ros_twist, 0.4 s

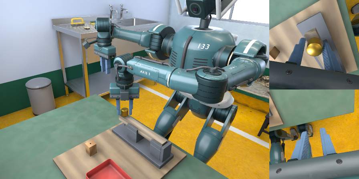R 346 -297 216, 0 0 -100, -1 -100 0, 25. L 417 -77 120, 0 0 -100, -76 65 0, 36. Base. Camera 851 422 563, -62 -64 -46, -72 69 2

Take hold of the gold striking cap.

right_twist: {linear: {x: 0.000, y: 0.000, z: 0.000}, angular: {x: 0.00, y: 0.00, z: 0.00}}
right_gripper: {position: 0.025}
left_twist: {linear: {x: -0.001, y: -0.001, z: 0.001}, angular: {x: 0.00, y: -0.01, z: 2.08}}
left_gripper: {position: 0.036}
cmd_vel: {linear: {x: 0.000, y: 0.000}, angular: {z: 0.000}}
